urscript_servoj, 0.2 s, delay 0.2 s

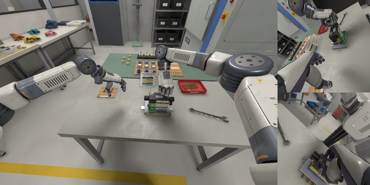R joints 99 22 -107 61 126 -112 -143, 550 -175 124, 0 0 -100, -100 -5 0, 4, tips 18 33 105, 18 61 108, 6 44 72, -10 41 64, -21 39 58. L joints 82 43 -78 97 91 -60 -9, 576 103 129, 0 0 -100, -49 87 -1, 71, tips 15 -4 125, 21 -89 126, 4 -89 126, -12 -90 122, -28 -92 108. Torso joints 556. Base. Head -2 43. Camera 132 -3 533, 73 -3 -68, -4 -100 0
servoj([1.7242, 0.3764, -1.8758, 1.0690, 2.1955, -1.9585, -2.4877]) # right
rq_move(244) # right
set_thumb([0.018, 0.033, 0.105]) # right
set_index([0.018, 0.061, 0.108]) # right
set_middle([0.006, 0.044, 0.072]) # right
set_ring([-0.010, 0.041, 0.064]) # right
set_little([-0.021, 0.039, 0.058]) # right
servoj([1.4362, 0.7512, -1.3633, 1.6874, 1.5825, -1.0520, -0.1586]) # left
rq_move(67) # left
set_thumb([0.015, -0.004, 0.125]) # left
set_index([0.021, -0.089, 0.126]) # left
set_middle([0.004, -0.089, 0.126]) # left
set_ring([-0.012, -0.090, 0.122]) # left
set_little([-0.028, -0.092, 0.108]) # left
set_torso([0.556])
set_base([0.000, 0.000, 0.0000])
set_head([-0.0429, 0.7494])

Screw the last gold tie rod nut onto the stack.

servoj([1.7311, 0.6060, -1.8546, 1.2214, 2.3961, -1.5480, -1.7652]) # right
rq_move(255) # right
set_thumb([0.019, 0.042, 0.102]) # right
set_index([0.021, 0.048, 0.102]) # right
set_middle([0.006, 0.044, 0.067]) # right
set_ring([-0.010, 0.040, 0.059]) # right
set_little([-0.020, 0.040, 0.055]) # right
servoj([1.4353, 0.7502, -1.3636, 1.6854, 1.5826, -1.0517, -0.1599]) # left
rq_move(66) # left
set_thumb([0.015, -0.003, 0.125]) # left
set_middle([0.004, -0.090, 0.126]) # left
